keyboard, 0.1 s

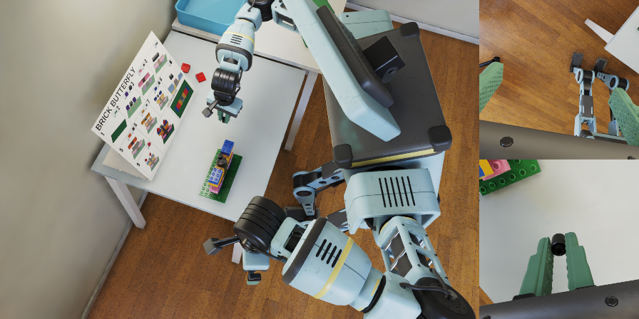R 5 1167 743, 0 100 0, -89 0 45, 14. L 68 847 199, 0 100 0, -3 0 100, 110. Base. Camera 2023, 5 89 45, 100 -5 0

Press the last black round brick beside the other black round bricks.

R> a2 r12 s23 q1 x14
